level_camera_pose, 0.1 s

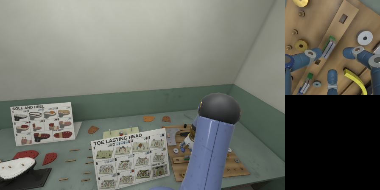R 296 721 409, -1 100 0, -8 0 100, 40, tips 0 -28 147, 24 14 147, -25 14 146. Base. Camera 808, 0 56 83, 100 0 0
R574680352499600500492500600040t500500500i500500500m500500500 B500500500

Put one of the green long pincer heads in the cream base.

R574682352
